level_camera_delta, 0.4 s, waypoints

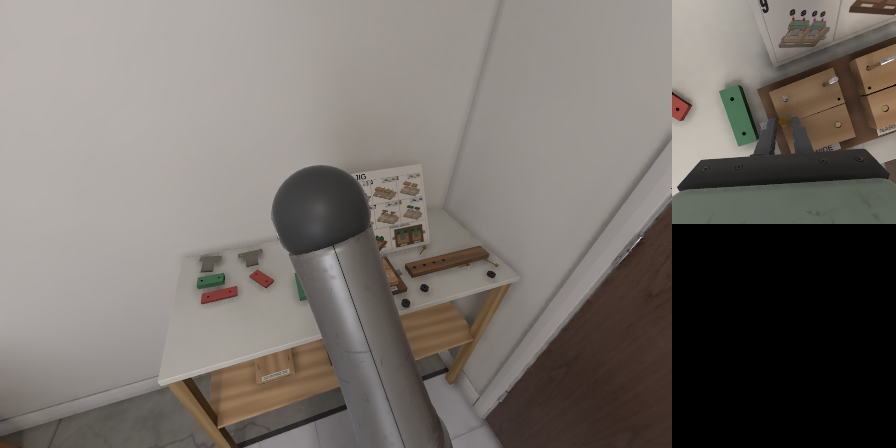R -24 616 564, -2 95 31, 100 0 4, 22. Base. Camera 677, 0 59 81, 100 0 0

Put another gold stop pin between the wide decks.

R507475501
